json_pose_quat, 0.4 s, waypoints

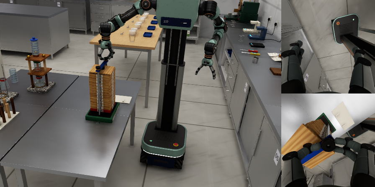R 425 -459 402, 0 0 -100, -84 55 0, 29, tips 0 -25 129, 12 22 130, -12 21 130. L 124 281 251, 0 0 -100, -27 -96 0, 126, tips 0 75 145, 12 -74 147, -12 -74 147. Base. Camera 2212 133 1085, -88 -16 -45, -20 98 4
{"right": {"position": [0.425, -0.459, 0.402], "rotation": [0.001, 0.476, -0.879, 0.001], "gripper": 0.029, "thumb": [0.000, -0.025, 0.129], "index": [0.012, 0.022, 0.130], "middle": [-0.012, 0.021, 0.130]}, "left": {"position": [0.124, 0.281, 0.251], "rotation": [0.001, -0.990, 0.138, 0.000], "gripper": 0.126, "thumb": [0.000, 0.075, 0.145], "index": [0.012, -0.074, 0.147], "middle": [-0.012, -0.074, 0.147]}, "base": [0.000, 0.000, 0.000]}

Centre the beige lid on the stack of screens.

{"right": {"position": [0.429, -0.459, 0.402], "rotation": [0.001, 0.098, -0.995, 0.000], "gripper": 0.047, "thumb": [0.000, -0.033, 0.130], "index": [0.012, 0.033, 0.131], "middle": [-0.012, 0.032, 0.130]}, "left": {"position": [0.123, 0.280, 0.251], "rotation": [0.001, -0.991, 0.134, 0.002]}}
